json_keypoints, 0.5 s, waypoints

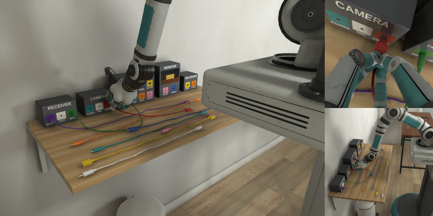R 684 144 969, 72 5 -69, -34 -85 -41, 4, tips 0 -7 146, 0 2 144, 7 10 146, -3 11 145, -9 -4 145. Base. Camera -161 588 1336, 71 -59 -38, -63 -77 1
{"arm": {"points": [597.8, 137.9, 1052.5, 687.9, 154.6, 974.1, 679.8, 134.2, 964.1], "thumb": [0.0, -6.9, 145.8], "index": [-0.1, 2.3, 143.9], "middle": [6.7, 9.8, 145.9], "ring": [-3.3, 10.9, 144.8], "little": [-9.2, -3.5, 145.2]}, "base": [0.0, 0.0, 0.000]}

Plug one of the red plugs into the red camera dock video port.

{"arm": {"points": [608.7, 138.3, 1053.1, 706.5, 174.2, 984.1, 683.1, 115.4, 955.4], "thumb": [0.0, 29.3, 111.4], "index": [-41.7, 13.8, 90.6], "middle": [-20.3, -28.5, 92.3], "ring": [20.0, -28.2, 94.1], "little": [33.6, 11.1, 93.5]}, "base": [0.1, 0.0, 0.000]}
